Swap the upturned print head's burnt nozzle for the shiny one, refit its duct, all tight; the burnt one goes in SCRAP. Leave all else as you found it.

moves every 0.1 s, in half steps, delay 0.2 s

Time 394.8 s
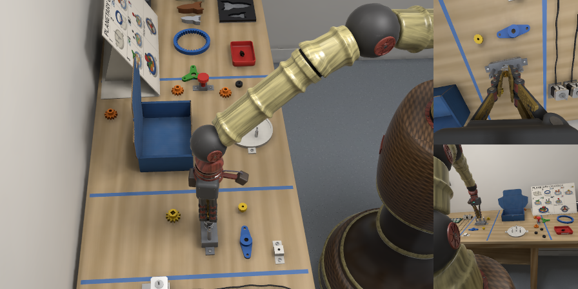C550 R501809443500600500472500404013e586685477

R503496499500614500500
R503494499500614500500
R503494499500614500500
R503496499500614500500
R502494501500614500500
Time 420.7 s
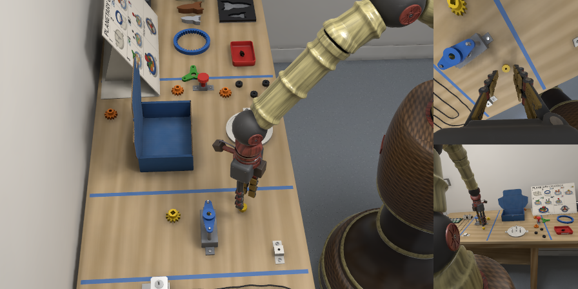C550 R524817459500600500544500590038e595675484

R502528501
R502512501
hold
hold
R504496501500500500476
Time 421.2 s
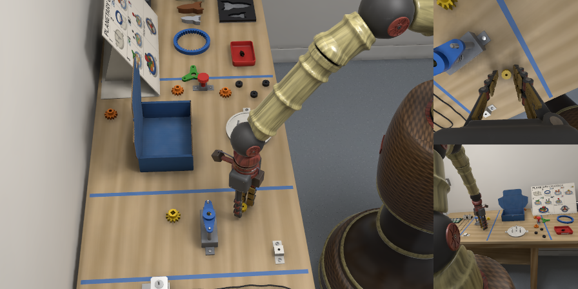C550 R524825459500600500544500590038e593679484

hold
hold
hold
hold
hold
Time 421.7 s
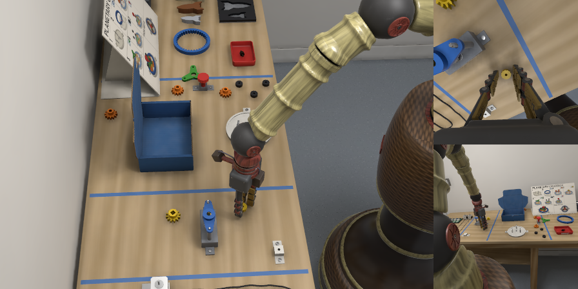C550 R524825459500600500544500590029e593679483

hold
hold
hold
hold
hold
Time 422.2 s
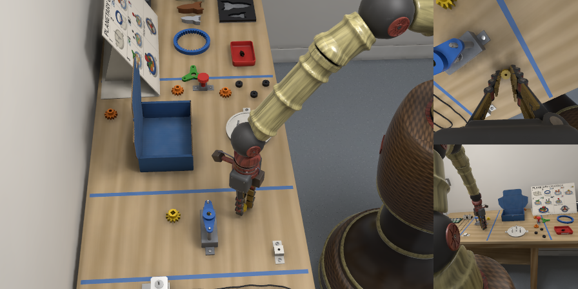C550 R524825459500600500544500590023e593679483

hold
hold
hold
R502494501
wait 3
R504470501
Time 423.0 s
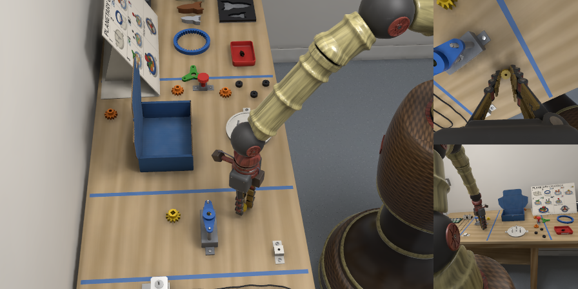C550 R524824459500600500544500590023e593679483

R504440501
R502406501
R499394502
R479394495
R455410489
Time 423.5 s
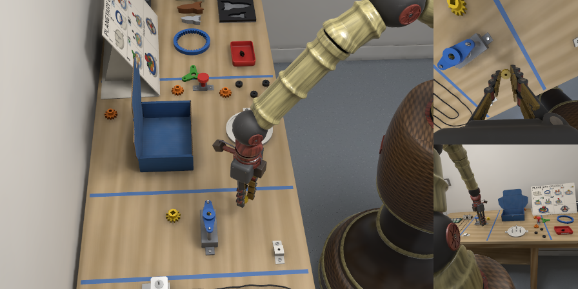C550 R524809459500600500544500590023e599669486

R425448478
R404482473
R409504475
R430504482
R467498493
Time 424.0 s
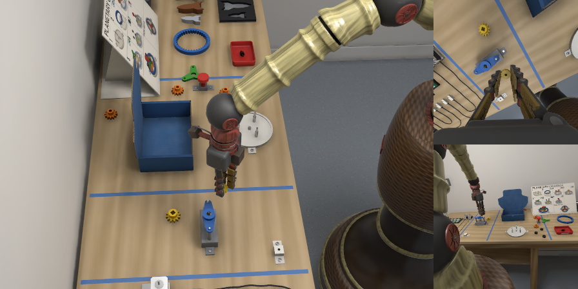C550 R507797455501600500544499590023e594672484

hold
hold
R504496501
hold
hold
